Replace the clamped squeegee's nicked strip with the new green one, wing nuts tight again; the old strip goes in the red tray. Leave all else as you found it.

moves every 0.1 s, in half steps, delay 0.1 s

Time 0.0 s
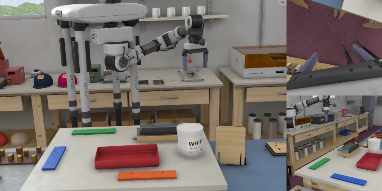C515 R559592689501600500411501454110e532564769

hold
R496500492500502500500e498490499
R489500482498504499500e492468497
R476500459497508498500e500468487
R461502436494512498500e514482471
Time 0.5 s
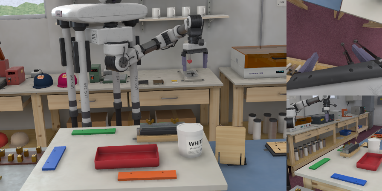C515 R558592686501600500410501456110e531561768

R452502417491516498500e526494455
R448502409491518498500e530496447
R445502406491518498500e530494440
R444502405490518497500
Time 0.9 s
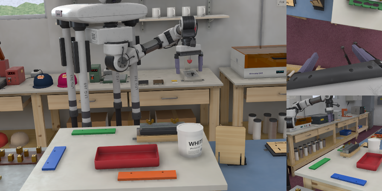C515 R548593669502600494406500467110e536558760

R445504406490518497500
R447506408491518498500
R446510409491518498500e530516420
R444512408490518500500
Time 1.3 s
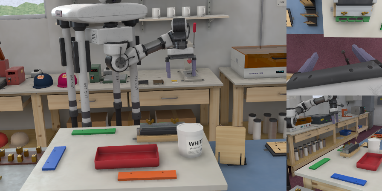C515 R537594650503599488402500479110e542557746

R444514408490518500500
R445516406490518500500
R447516410491518498500
R449516414490516500500
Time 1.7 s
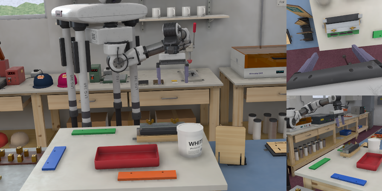C515 R525597631501598481400500492110e546560728

R457512430491514498500
R470510453493510500500
R485504474
hold
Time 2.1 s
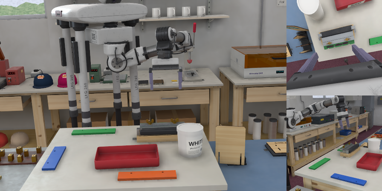C515 R518599618500597476400500501110e547561715

hold
hold
R504514498504502501460
R511532496510502500460
R520560490516500499460
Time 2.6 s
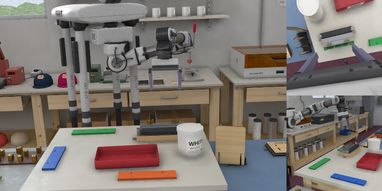C515 R518600617500597477400500501110e547562714

R528580489520498500500
R531592486523500500460
R531592486524500498467
R523570490518500499500
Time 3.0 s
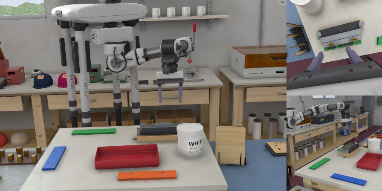C515 R523615615499599490400499501066e547566706

R515544494513500500500
R507520498
hold
hold
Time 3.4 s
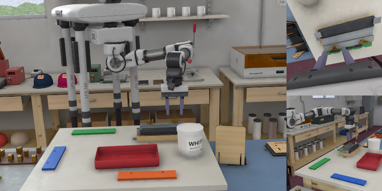C515 R527626613500600500400500501047e547570700

hold
hold
R500506500
R500512500
R499524502
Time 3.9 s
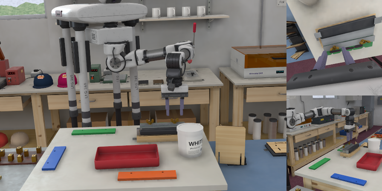C515 R527627613500600500400500501047e547570700

R499530502
R500532503
R500528503
R500520500
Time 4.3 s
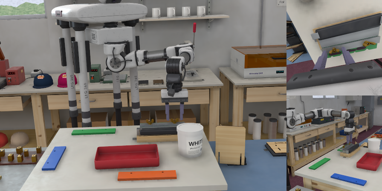C515 R526632614500600500400500501047e547572701

R500512500
hold
hold
R500500500500500500473
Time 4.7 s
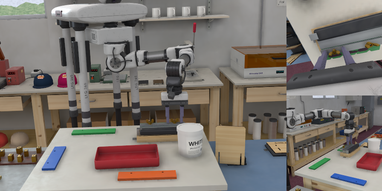C515 R526635614500600500400500501047e548574701

hold
hold
hold
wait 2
R500500500500492500500
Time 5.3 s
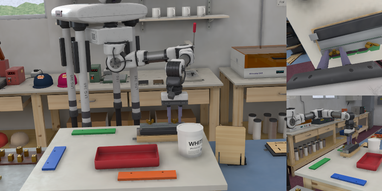C515 R526635614500600500400500501033e548574701

R500500500501454498500
R500500500501418498500
R500500500501434498500
hold
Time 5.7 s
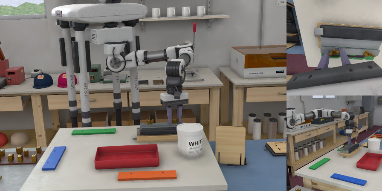C515 R526635614500600500406500465033e547573701

R500500500500496500500
hold
R500500500501500498515
hold
hold
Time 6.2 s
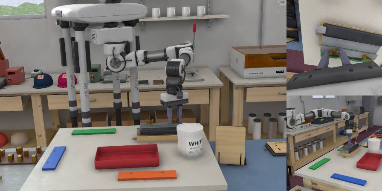C515 R526635614500600500408500461033e547573701

hold
R502498497
R508494483500500500500
R510488470
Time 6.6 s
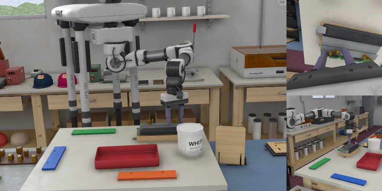C515 R527634613500600500408500461048e547572700

R494488471
R478490483
R476494512
R484498538
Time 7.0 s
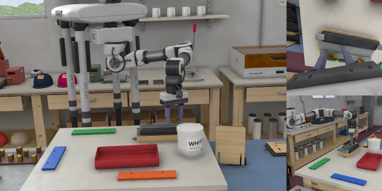C515 R525632608500600500408500461048e546572695

R481500546
R470498537
R462498514
R462500491
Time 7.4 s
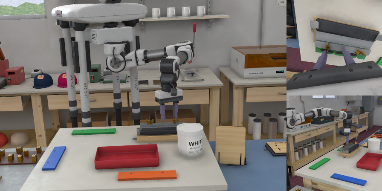C515 R520632616500600500408500461048e547571701

R473500470
R488500456
R509500452
R525500456
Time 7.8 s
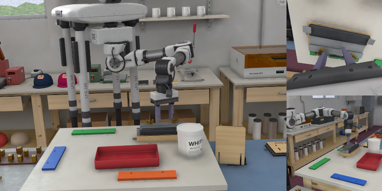C515 R516632610500600500408500461048e546570695

R538500476
R540500497
R533500520
R520500537
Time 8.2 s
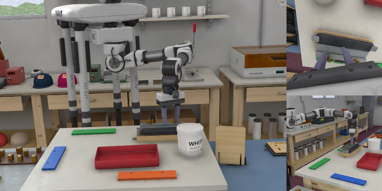C515 R523632606500600500408500461047e545571692

R501500548
R481500548
R466498535
R459498514
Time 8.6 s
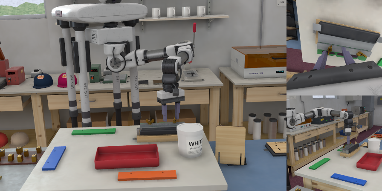C515 R522632615500600500408500461048e547571700

R464500488
R473500470
R491500456
R509500452
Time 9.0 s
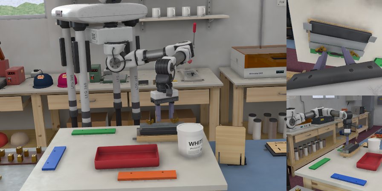C515 R516632612500600500408500461048e546570697

R527500458
R538500473
R540500500
R533500522
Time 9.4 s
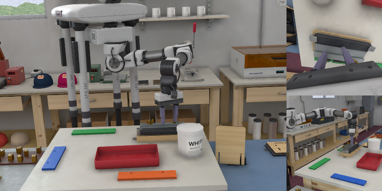C515 R521632605500600500408500461047e545571691

R517500540
R500500547
R481500546
R466498535
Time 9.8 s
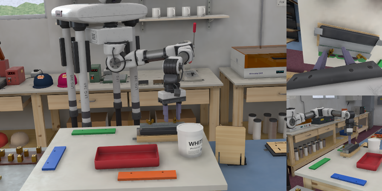C515 R523632613500600500408500461048e547571699

R460498513
R463500490
R474500468
R489500454
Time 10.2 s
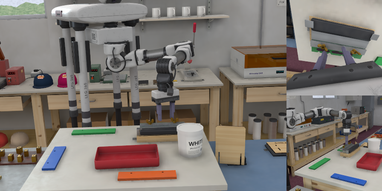C515 R516631615500600500408500461048e547570700

R510500450
R527500458
R538500479
R540500500
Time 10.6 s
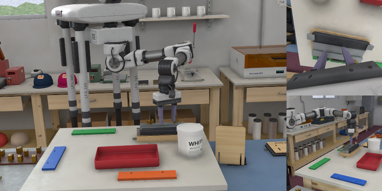C515 R519631606500600500408500461048e545570692

R530500523
R516500539
R497498548
R479498544
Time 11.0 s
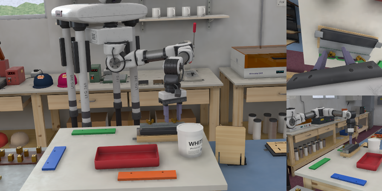C515 R524631611500600500408500461048e546571697

R466500529
R460500510
R465500486
R476500469
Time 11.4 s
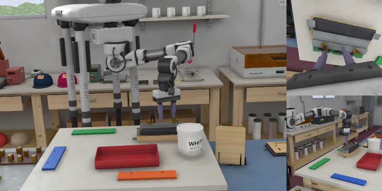C515 R517631616500600500408500461048e547570701

R495500456
R513500452
R529500462
R538500479
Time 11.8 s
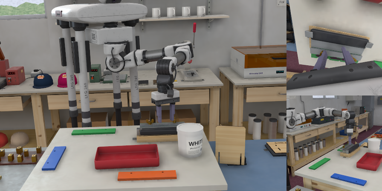C515 R518631606500600500408500461048e545570692

R538500503
R532500521
R518500523
R508500516
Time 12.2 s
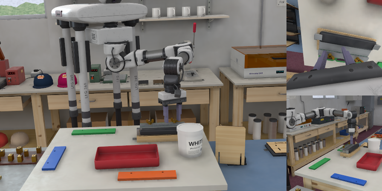C515 R524631608500600500408500461048e546570694

R510500510
R517500510
R512506517
R503512520
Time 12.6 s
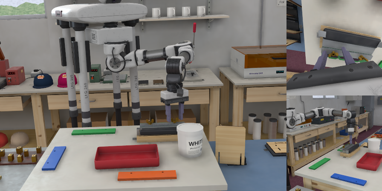C515 R527631611500600500408500461048e546570698

R498514516
R498508509
R498504503
hold
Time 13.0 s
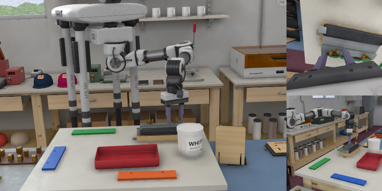C515 R527633614500600500408500461048e547571700

hold
R500500500500500500473
hold
hold
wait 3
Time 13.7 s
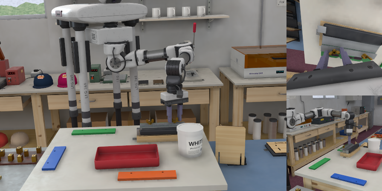C515 R526634614500600500408500461033e547571701

hold
R500498500
R500496500
R500494500
R500494500
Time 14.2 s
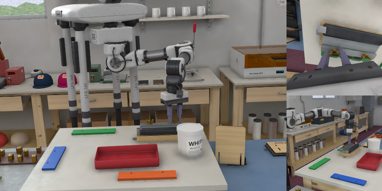C515 R526633614500600500408500461032e547571701

hold
hold
hold
R500496500
R499488502
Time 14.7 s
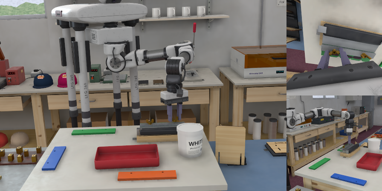C515 R526632614500600500408500461032e547571701

R499474504
R498464513
R492464537
R487476560
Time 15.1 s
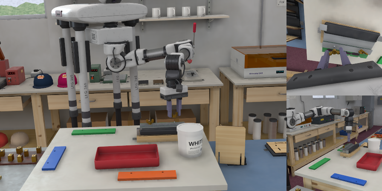C515 R526627615500600500408500461032e547568702

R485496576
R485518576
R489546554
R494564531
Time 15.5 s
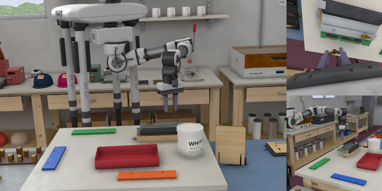C515 R523628630500600500408500461032e548567715

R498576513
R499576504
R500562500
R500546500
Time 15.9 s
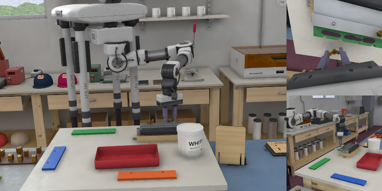C515 R522643633500600500408500461027e549574718

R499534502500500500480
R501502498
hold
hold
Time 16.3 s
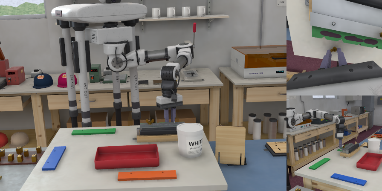C515 R523643632500600500408500461021e549575718

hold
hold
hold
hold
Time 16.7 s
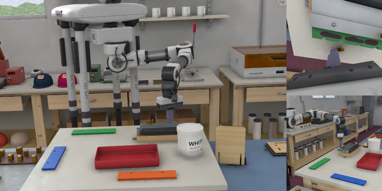C515 R523644632500600500408500461000e549575717

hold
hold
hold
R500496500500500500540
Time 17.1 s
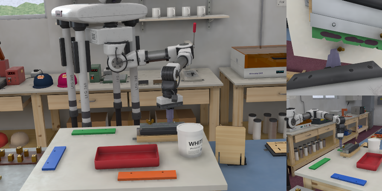C515 R523643632500600500408500461000e549575717

R500488500500500500540
R500474500500500500540
R500462500500500500540
R500462500500500500531
